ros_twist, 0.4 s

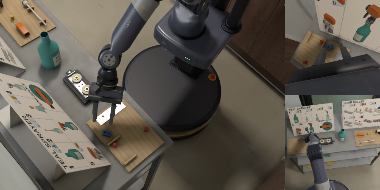R 628 8 859, 56 30 -78, 47 -88 0, 46. Camera 985 328 1917, -43 -22 -88, -59 81 8

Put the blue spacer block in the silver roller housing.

twist: {linear: {x: 0.030, y: 0.059, z: -0.043}, angular: {x: -0.02, y: -0.01, z: -0.08}}
gripper: {position: 0.046}
